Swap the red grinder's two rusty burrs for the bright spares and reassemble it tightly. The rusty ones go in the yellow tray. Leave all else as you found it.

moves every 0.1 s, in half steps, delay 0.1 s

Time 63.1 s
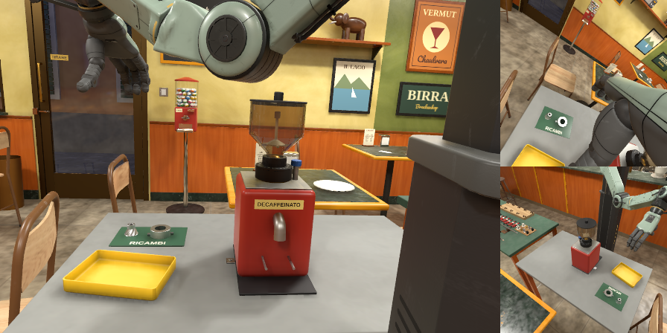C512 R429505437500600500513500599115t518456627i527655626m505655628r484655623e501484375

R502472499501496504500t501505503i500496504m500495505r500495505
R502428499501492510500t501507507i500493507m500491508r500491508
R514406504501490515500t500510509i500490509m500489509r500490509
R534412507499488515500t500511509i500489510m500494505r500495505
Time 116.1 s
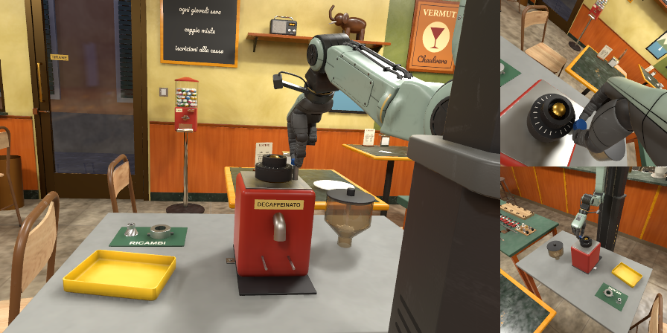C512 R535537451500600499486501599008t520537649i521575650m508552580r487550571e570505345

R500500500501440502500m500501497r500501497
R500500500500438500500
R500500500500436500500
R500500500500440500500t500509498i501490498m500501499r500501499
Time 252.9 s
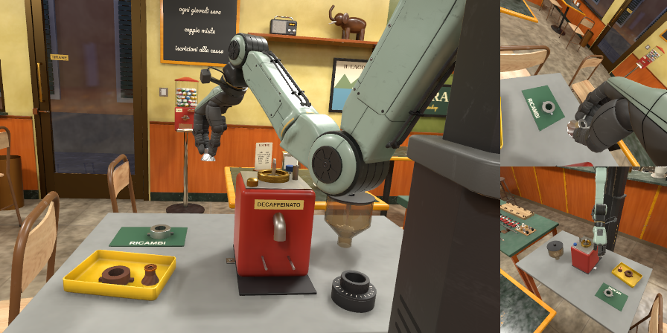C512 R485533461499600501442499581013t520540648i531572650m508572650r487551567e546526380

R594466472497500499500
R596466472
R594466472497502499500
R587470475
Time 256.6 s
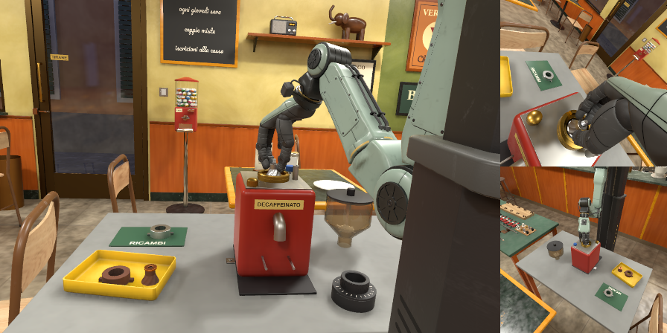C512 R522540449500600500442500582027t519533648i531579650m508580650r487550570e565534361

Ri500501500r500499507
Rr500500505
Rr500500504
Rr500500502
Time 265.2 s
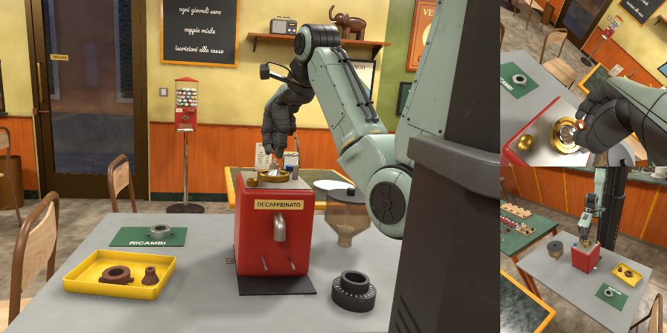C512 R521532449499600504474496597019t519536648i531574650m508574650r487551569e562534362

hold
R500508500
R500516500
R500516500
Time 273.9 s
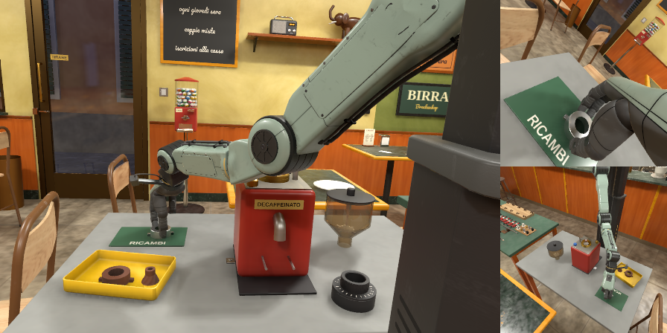C512 R444598480500600500462500592050t519522649i531591650m508592650r487550568e520521395

R499472498
R500454500
R502444499
R500460500
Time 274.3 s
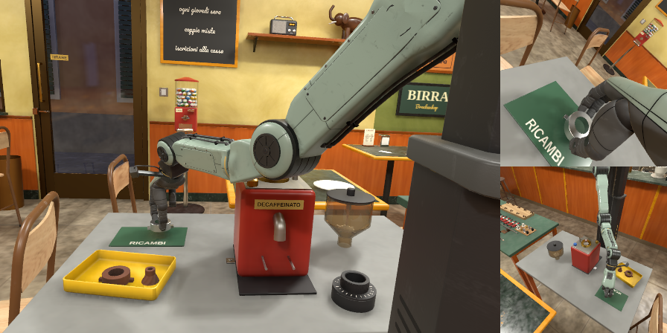C512 R444589480500600500462500592050t519522649i531591650m508592650r487552568e521523393

hold
R500498500
hold
R500496500
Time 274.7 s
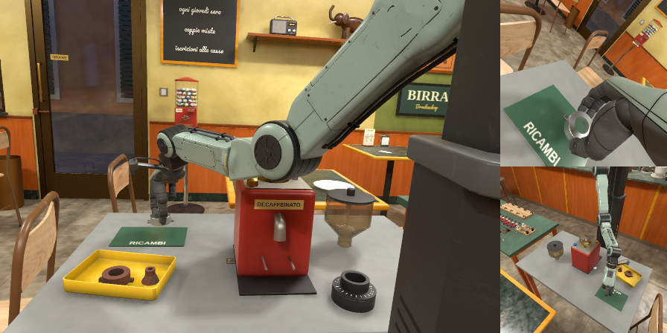C512 R444588480500600500461500592050t519522649i531591650m508592650r487552568e521523393

R500490500
R500480500e500484500
R500470500e500468500
R500460500e500460500
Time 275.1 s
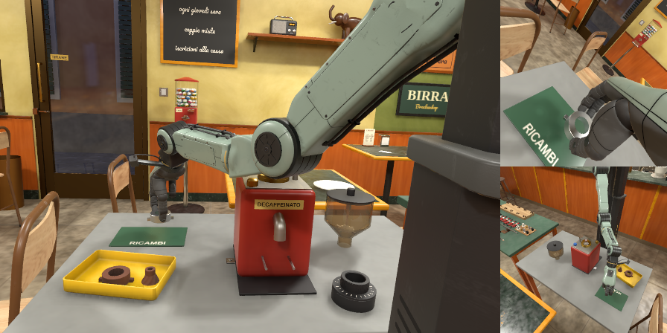C512 R444585480500600500461500592050t519522649i531591650m508592650r487552568e521522393

R502450499e502462499
R502450499e502462499
R502454499e500460500
R500456500e500458500
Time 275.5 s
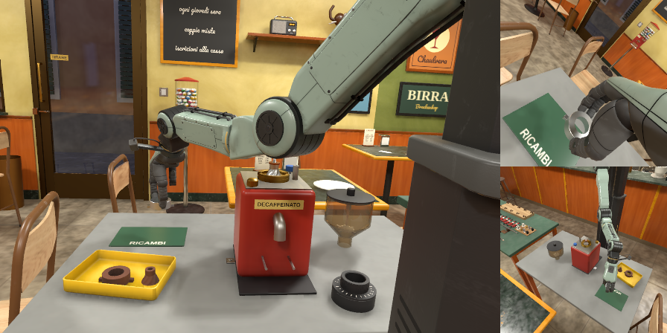C512 R444574480500600500461500592050t519522649i531591650m508592650r487552568e521511393

R500456500e500458500
R500456500e500458500
R500460500e500458500
R500458500e500460500
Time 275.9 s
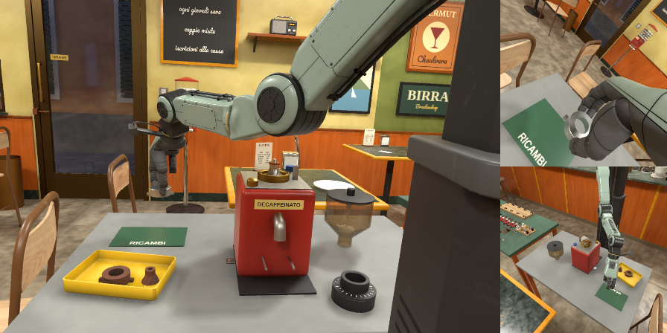C512 R444565480500600500461500592050t519522649i531591650m508592650r487552568e521502393

R501460497e500462500
R501460497e500460500
R500456500e500458500
R500456500e501458502
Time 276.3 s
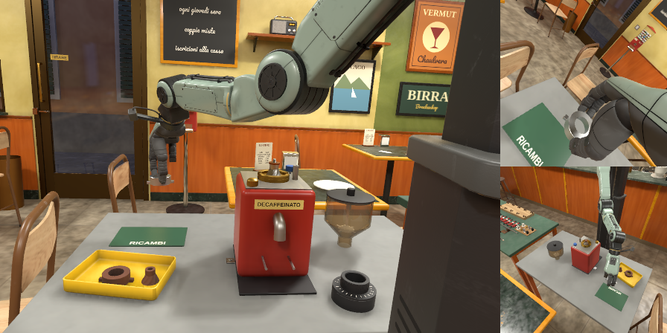C512 R444556480500600500461500592050t519522649i531591650m508592650r487552568e521493393

R500456500e501458502
R500456500e500458500
R500458500e501460502
R502462499e500460500
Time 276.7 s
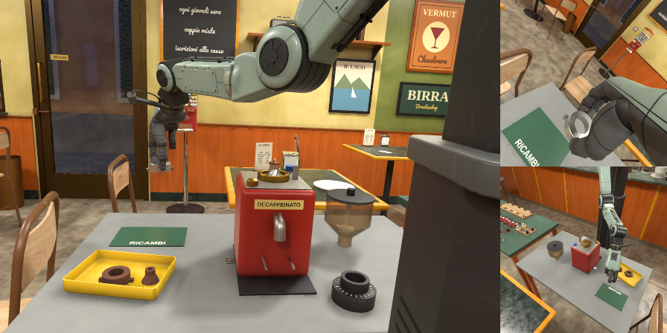C512 R444548480500600500461500592050t519522649i531591650m508592650r487552568e521486393

R502470499e501458502
R502482499e501472502
hold
hold
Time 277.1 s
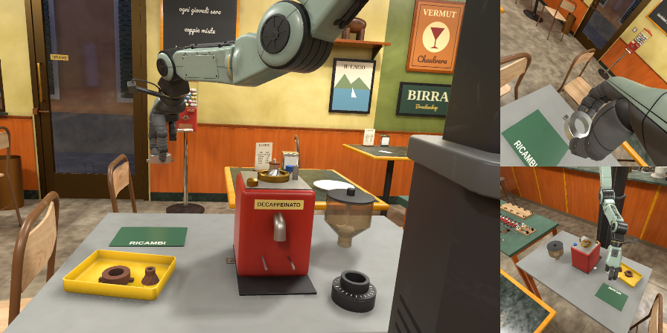C512 R444543480500600500462500592050t519522649i531591650m508592650r487552568e521478393

hold
hold
R528488488
R557480476500502500500
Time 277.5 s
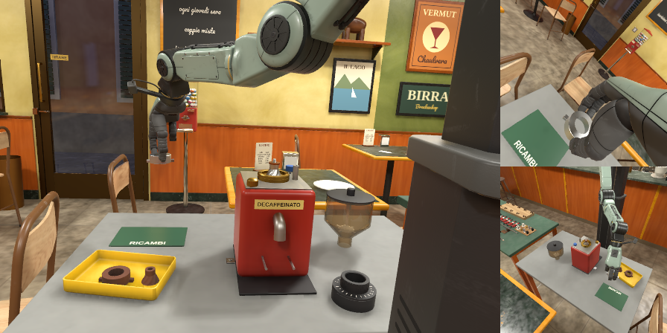C512 R446542479500600500461500592050t519522649i531591650m508592650r487552568e523480392

R575478471500506500500
R580474469500506500500
R588474466498506501500
R592474465497506499500
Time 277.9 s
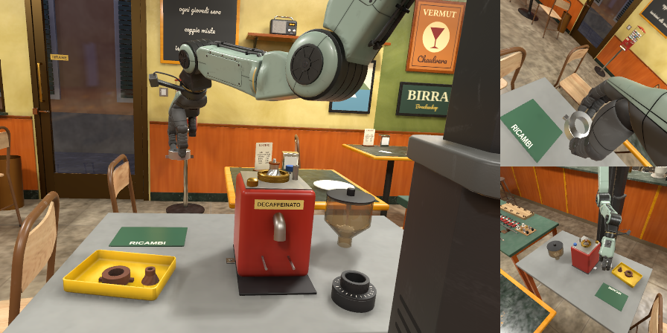C512 R464537472499600500465499594050t519522649i531591650m508592650r487552568e536492382

R593474462499506498500
R595474462499508498500
R597474463497508499500
R597472463497506499500
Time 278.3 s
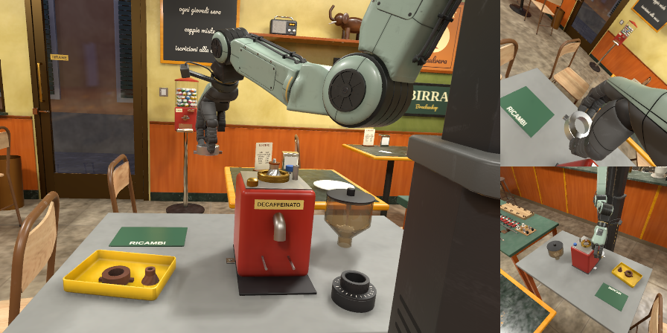C512 R484532464499600500471499596050t519522649i531591650m508592650r487552568e549499372

R595474464499506498500
R593474464499506498500
R593474464499506498500
R590476465
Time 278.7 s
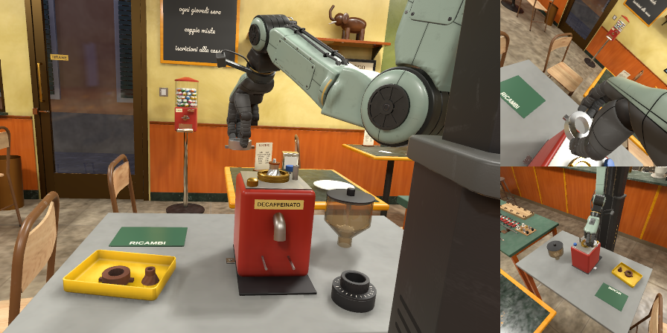C512 R505526456499600501475499597050t519522649i531591650m508592650r487552568e560503361

R584484467497504499500
R571506472497504499500
R554526478499504498500
R530520488
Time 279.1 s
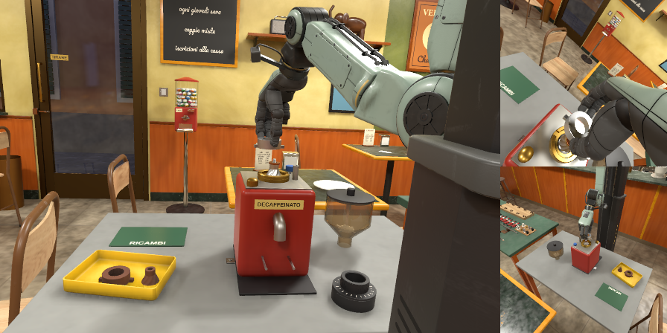C512 R520527450499600500477499597050t519522649i531591650m508592650r487552568e567505351

R508506497499500498500
hold
hold
R502506499
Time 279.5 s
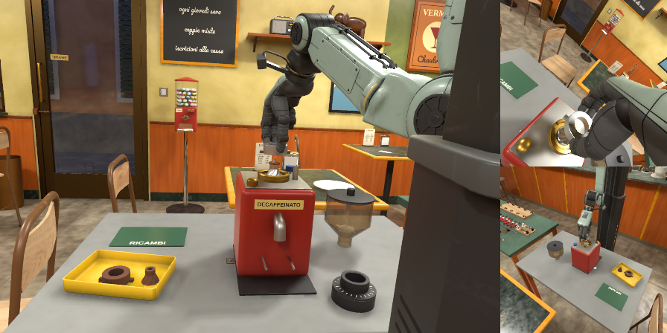C512 R521528450500600500477500597050t519522649i531591650m508592650r487552568e567505350

R501514497
R501516497
R500516500
R500520500500498500500
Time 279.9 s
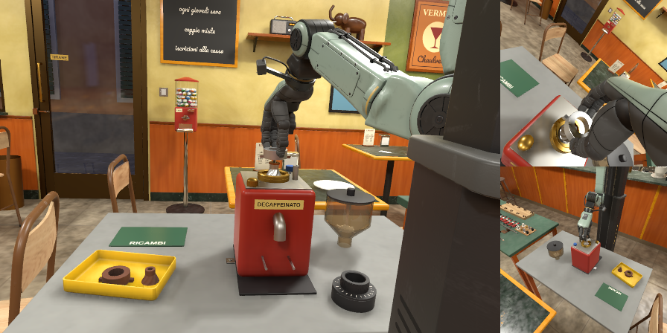C512 R521532449500600500477500597050t519522649i531591650m508592650r487552568e568505349

R500522500500496500500
R500524500500494500500t503519497i499490498m499491498
R500524500500494500500
R502522499500496500500
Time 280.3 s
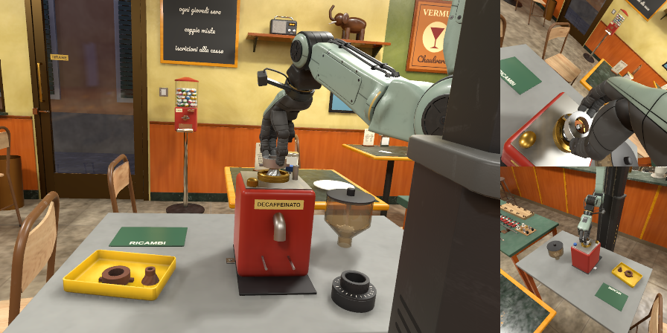C512 R521537450500600500473501596050t520522649i531591650m508591650r487552568e569505347

R500516500
R499510498
R499504498500502500500
R500500500500508500500
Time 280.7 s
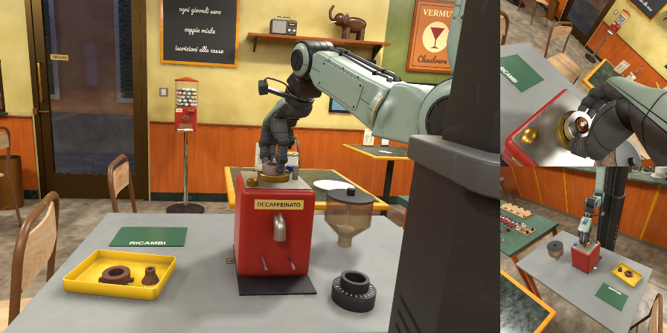C512 R521540449500600500473500596050t520522649i531591650m508591650r487552568e569505346

R500498500500514500500
R500498500500516500500
R500500500502514499500t501519496
hold
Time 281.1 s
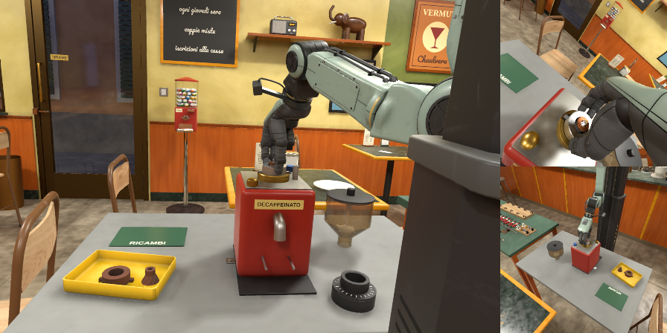C512 R521541449500600500484500599050t519522649i531591650m508591650r487552568e569505347

R500502500500498500500
R501504502500492500500
R501504502500490500500
R500502500500492500500
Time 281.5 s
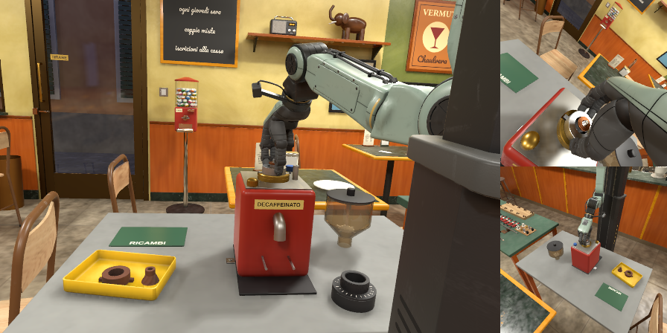C512 R521542450500600500479500598050t519522649i531591650m507591650r487552568e569505346

hold
hold
R502500499t501515498i499493499m500494499
Rt500505500i500498500m500498500
Rt500499500i500501500m500501500
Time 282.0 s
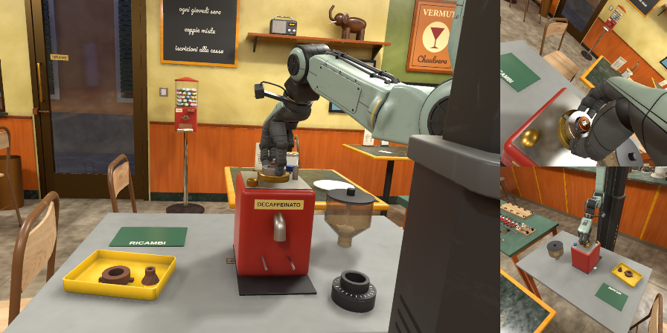C512 R521542449500600500478500598051t519521649i532591650m507592650r487552568e569505346

R500500500
Rt500499500i500501500m500501500
Ri500501500m500501500
Rt500498500i500503500m500503500
Rt500494500i500505500m500507500r500498503
Rt500495500i499504500r500497507
Rm501503500r500497508
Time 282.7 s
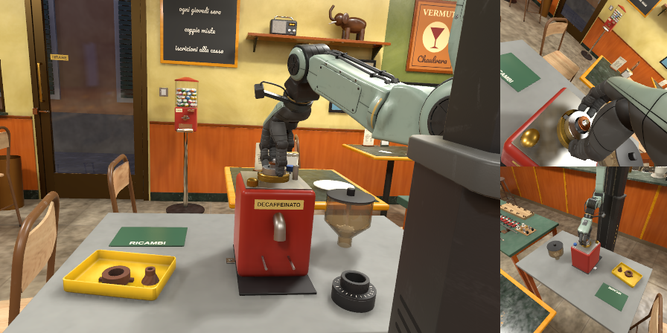C512 R521542449500600500478500598061t519516649i532596650m507597650r487551569e569505346

Rm501500500r500498508
Rm501499500
R500496500m500499500r500500503
R500478500
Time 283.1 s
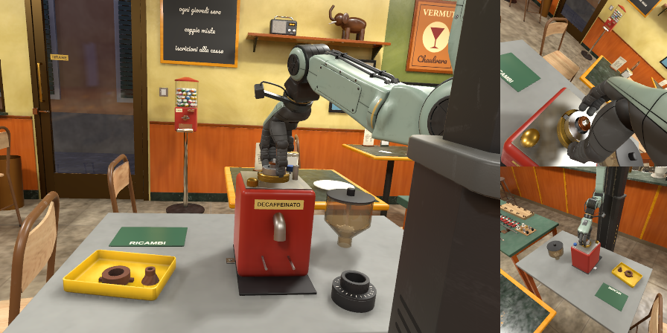C512 R521542449500600500478500598065t519514649i531597650m508598650r487548578e569505346

R499460498500498500500t500502500i500498500m500498500r500500501
R496456495500490500500t500505500i500495500m500495500
R492462490498478501500t500509500i500491500m500492500
R485476480498462501500t500511500i500490500m500490500
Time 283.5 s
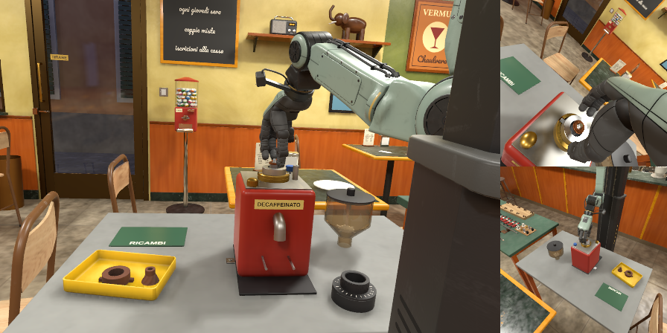C512 R521535449500600500475500597061t519516649i531595650m508596650r487548579e569505347

R480486473500448500500t500511500i500489500m500489500
R479490469500440500500t500510500i500495500m500495500
R477492470498438501500t500503500i500495500m500495500
R476492468498438501500t500503500m500496500
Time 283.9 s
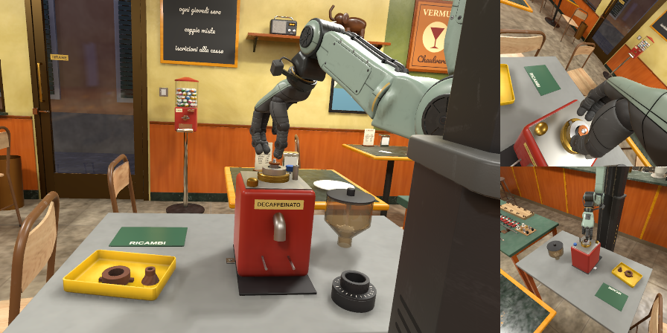C512 R516530443501600500437500578035t519529649i531583650m508585650r487548579e569505349

R477492470498438501500t501503499i500496499m500497499
R475494470498438501500t500501500i500499500m500499500
R477498470498438501500t500501500m500499500
R482518477498440501500
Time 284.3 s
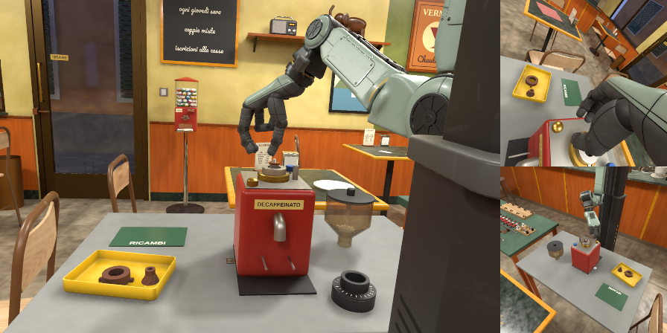C512 R511529436501600500409500540030t520531649i531580650m508581649r487548579e567504354

R488536483498444501500
R493528492498466501500
R497510497498488501500
hold
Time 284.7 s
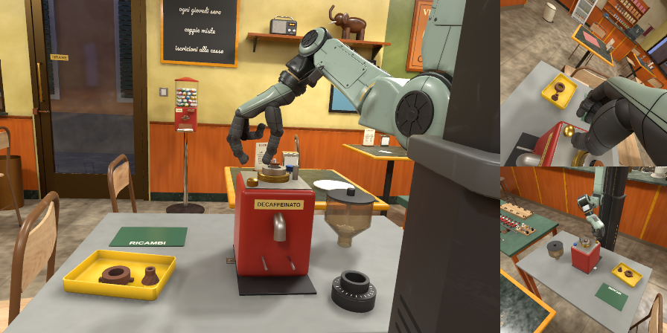C512 R509534433500600500400500509030t519531649i531581650m508580650r487548579e565504358

R502500499
R500504500
R498520501
R496536499
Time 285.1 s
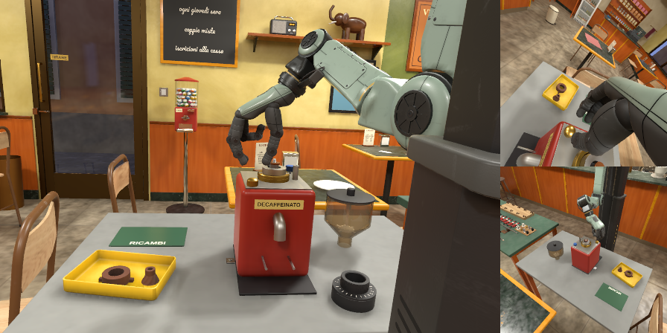C512 R509535433500600500400500508030t519531649i531581650m508580650r487548579e566504358

R497540499
R499536498t500502500i500498500m500499500
R499530498t500505500i500494500m500495500
R499524498t500509500i500491500m500492500
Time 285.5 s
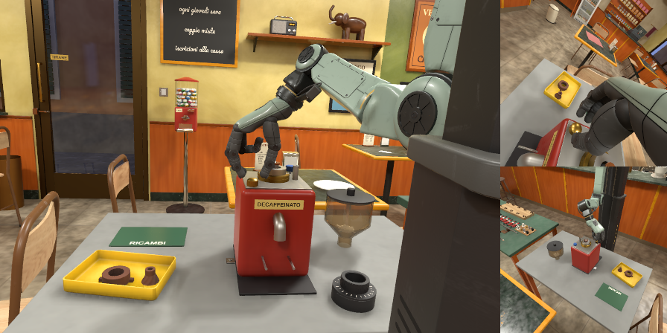C512 R508543432500600499400501508028t520532649i531580650m508580650r487548579e566504356

R500512500501502502500t500511500i500492500m500489500
Rt500499500i500494500m500495500
Rt500503499i499498499m500499499
Rt501509497i499496498m500498498r500500498
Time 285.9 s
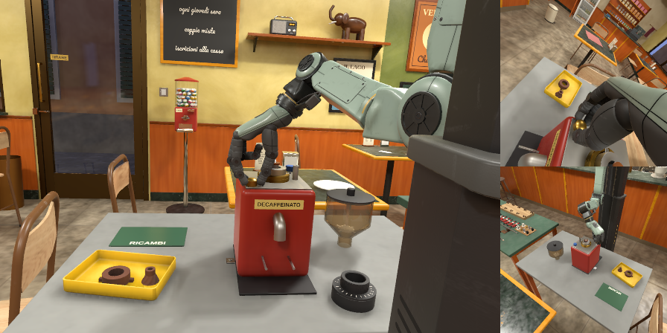C512 R508545432500600500400500509018t519536650i531572651m508573651r487548579e566504355

Rt502516495i499496498m500496497r500500496
Rt502515495i499494498
R500500500t501515496i499492498m499493497r500500496
Rt501513496r500500497
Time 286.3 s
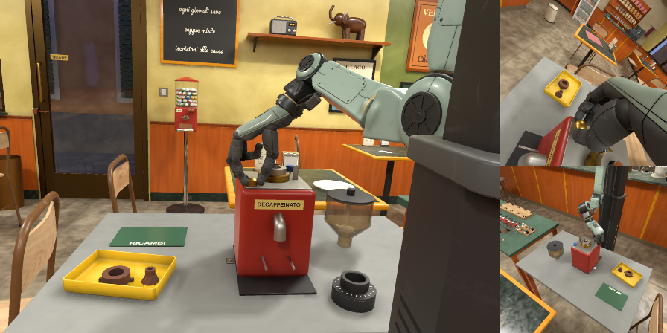C512 R508546432500600500400500509016t520539648i531573650m508574650r487548576e567504355

R500498500r500500497
R500490500r500501497
R500478500
R500460500r500501497
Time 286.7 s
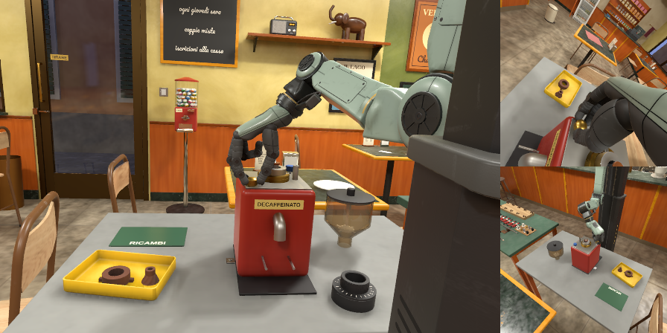C512 R508544432500600500400500509015t520539648i531573650m508574649r487549572e566504355

R500446500
R501444504499498498500r500501497
R508452510499494498500
R520470527500484500500
